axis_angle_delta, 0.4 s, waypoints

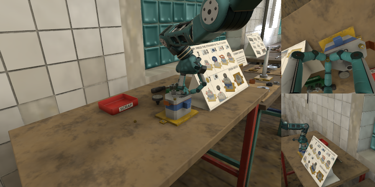R 517 -170 89, 0 0 -100, 74 67 0, 12, tips 0 -15 135, 12 7 135, -13 7 135. Base. Camera 70 353 346, 79 -51 -34, -56 -82 -8

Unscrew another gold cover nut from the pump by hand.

position: 0.0 -0.2 0.2; rotation: 0.02 0.00 -1.00 13.8; gripper: 0.2; thumb: 0.0 0.5 -0.3; index: -0.7 -0.4 -0.4; middle: 0.6 -0.4 -0.4
base: 0.0 0.0 0.0
